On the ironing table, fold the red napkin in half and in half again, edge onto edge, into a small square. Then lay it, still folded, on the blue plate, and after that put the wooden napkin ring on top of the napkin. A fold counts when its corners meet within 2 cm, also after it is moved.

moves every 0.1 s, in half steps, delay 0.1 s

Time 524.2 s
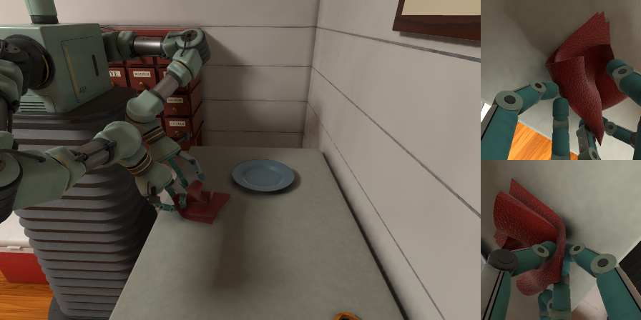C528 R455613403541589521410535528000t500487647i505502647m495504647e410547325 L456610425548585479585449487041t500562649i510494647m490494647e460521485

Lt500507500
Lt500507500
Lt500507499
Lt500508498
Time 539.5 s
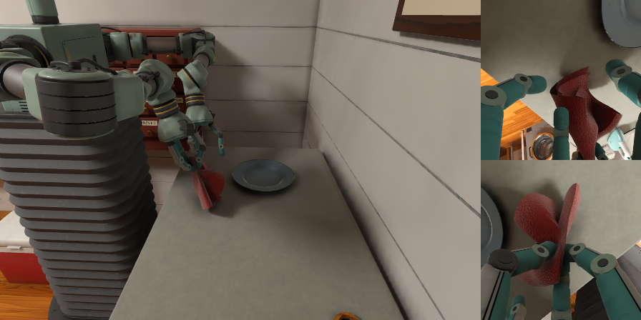C528 R466588411532595494406531485000t500487647i505502647m495504647e439525346 L468596447514591461599491513062t500564649i523487646m477487646e460524538

hold
Lt500502499
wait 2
R502484501495496497500 L497498505t500484500i496502500m504502500
R509470504490490494500 L494498508502500501500
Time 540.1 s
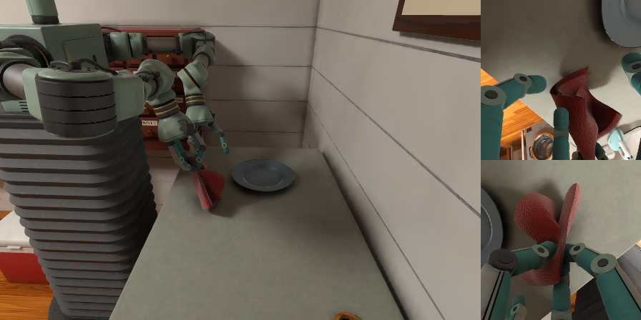C528 R466588411532595494406531485000t500487647i505502647m495504647e439525346 L469596447514591461599491513069t500575647i523487646m477487646e460524538

R518452506485482490500 L493496512506500500500t500486500i496502500
R524440506482478486500 L492496515509500502500t500491500i496502500m504502500
R531430508479474485500e513430525 L490496517509498502500t500492500i496502500m504502500e498480492
R539426514477472485500 L489496520509498502500t500493500i496502500m504502500
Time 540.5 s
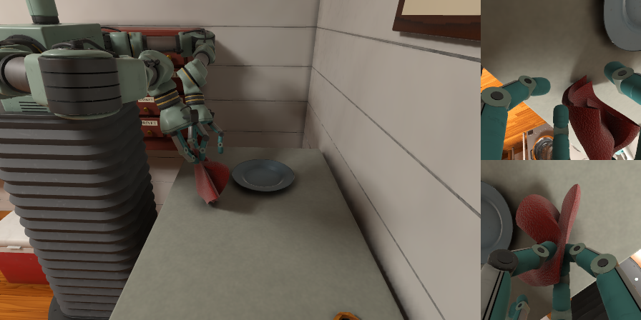C528 R470581412538592489410534474000t500487647i505502647m495504647e441519349 L468596449513592464599491513050t500556647i518490647m481489646e460522538

R547432521479470485500 L489494520511498501500t500495500i496502500m504502500
R551442528483470484500 L489494522513498503500t500495500i496502500m504502500
R549456528492468486500 L488496524513498503500t500495500i496502500m504502500
R547470529499464488500 L486496526515498502500t500495500i495503500m504502500
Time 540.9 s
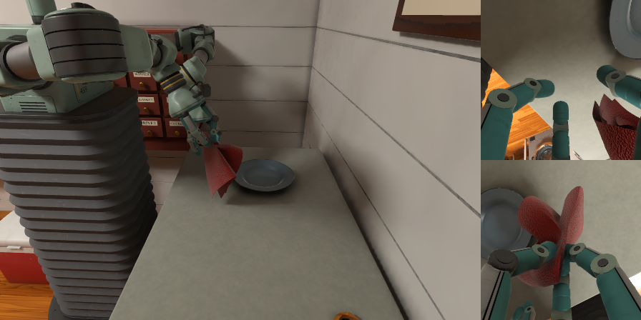C528 R478570415548587487419538455000t500487647i505502647m495504647e443508354 L466595452512595470599491513038t500549647i514492647m486492646e461519537

R548478533506462490500 L486494526515498502500t500495500i495503500m504503500
R554484537508460492500 L486494525515498502500t500495500i495503500m504503500
R559486542508462492500 L488494524515498502500t500495500i495503500m504503500
R564486547508460492500 L486496526515500502500t500495500i495503500m504502500
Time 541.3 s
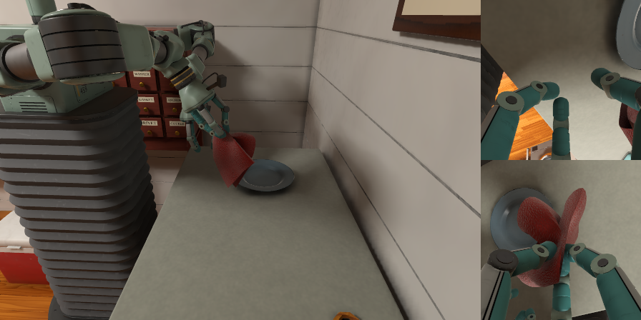C528 R487566421554584500433543440000t500487647i505502647m495504647e443508353 L464595457512597478599491514027t500543647i508495647m490495647e461515536

R565486551510462491500 L487498528515500502500t500494500i496502500m505502500
R566486553510460491500 L487496528513500503500t500494500m505503500
R563490556510462491500 L487496528513498503500t500494500
R560490561510462491500 L487496528513498501500t500494500m504502499
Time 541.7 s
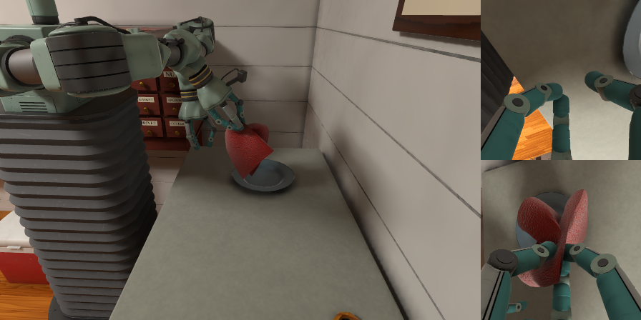C528 R498565430555582517450549429000t500487647i505502647m495504647e444512353 L463595461510599486599492513018t500536647i506497648m493497648e460512535

R556494570510468491500 L487498528513500501500t500494500
R554496577511474493500 L488496526513500501500t500494500
R548498585511480495500 L490496523511500501500t500494500
R542502588509482495500 L490498523511500501500t500494500
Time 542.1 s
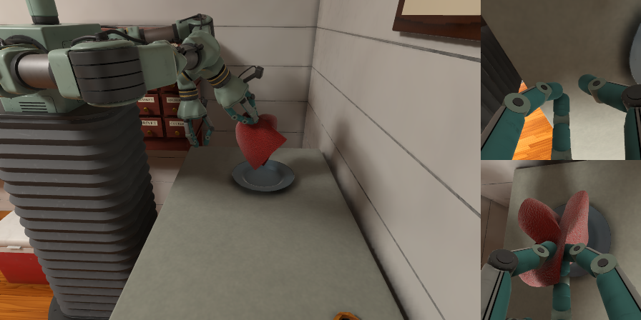C528 R508564442554578531465555424000t500487647i505502647m495504647e447517358 L461595466510599493599491513012t500529647i507497648m494497648e460510535

R539502591509482495500 L491498521509500502500t500494500
R535504592509484495500 L491498519509500502500t500494500
R534504588509484495500 L492496517509500502500t500494500
R531504583509486495500 L492496517508500500500t500494500
